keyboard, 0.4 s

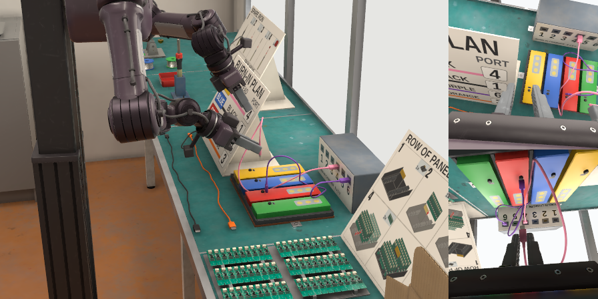R 70 752 1705, 83 53 19, -22 0 97, 11. L 49 701 1870, 46 88 14, 31 -1 -95, 28. Base. Camera 917, 0 41 91, 100 1 0

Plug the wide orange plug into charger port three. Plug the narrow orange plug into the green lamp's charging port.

R> a14 r1 w91 x11 L> a30 f6 w87 j1
